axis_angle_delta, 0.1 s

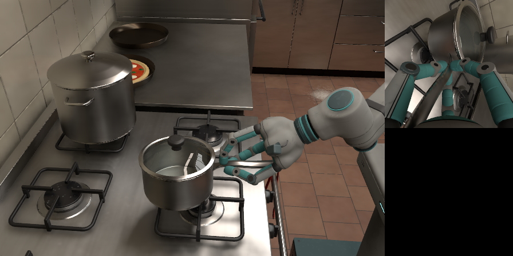R 562 181 1032, 82 -4 -57, 26 -86 44, 7, tips 0 -14 175, 12 6 175, -13 3 175. Camera 586 863 1604, 7 -82 -57, -100 -8 0

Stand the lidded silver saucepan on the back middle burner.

position: 2.2 0.0 0.7; rotation: -0.09 -1.00 0.00 2.0; gripper: 0.0; thumb: 0.0 1.8 -1.2; index: -2.5 -1.4 -2.0; middle: 2.8 -0.8 -2.0
